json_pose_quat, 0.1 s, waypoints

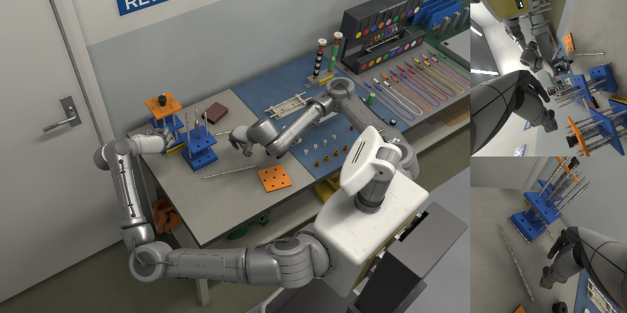R 597 -58 89, 1 -13 -99, 100 9 0, 9, tips 17 32 122, 18 69 124, 7 47 80, -11 44 71. L 732 190 259, 62 -71 -34, 75 66 -1, 8, tips 17 -33 122, 18 -69 124, 7 -46 80, -11 -43 71. Base. Camera -166 670 1362, 46 -42 -78, -67 -75 1
{"right": {"position": [0.597, -0.058, 0.089], "rotation": [0.049, 0.675, 0.735, -0.043], "gripper": 0.009, "thumb": [0.017, 0.032, 0.122], "index": [0.018, 0.069, 0.124], "middle": [0.007, 0.047, 0.080], "ring": [-0.011, 0.044, 0.071]}, "left": {"position": [0.732, 0.190, 0.259], "rotation": [0.521, 0.337, 0.747, -0.239], "gripper": 0.008, "thumb": [0.017, -0.033, 0.122], "index": [0.018, -0.069, 0.124], "middle": [0.007, -0.046, 0.080], "ring": [-0.011, -0.043, 0.071]}, "base": [0.000, 0.000, 0.000]}

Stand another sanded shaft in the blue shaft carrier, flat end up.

{"right": {"position": [0.583, -0.065, 0.067], "rotation": [-0.001, 0.747, 0.665, -0.001], "gripper": 0.008, "index": [0.018, 0.068, 0.124], "middle": [0.007, 0.047, 0.079]}, "left": {"position": [0.732, 0.190, 0.260], "rotation": [0.519, 0.338, 0.748, -0.237], "gripper": 0.009, "thumb": [0.017, -0.032, 0.122], "index": [0.018, -0.068, 0.124], "middle": [0.006, -0.047, 0.080]}}
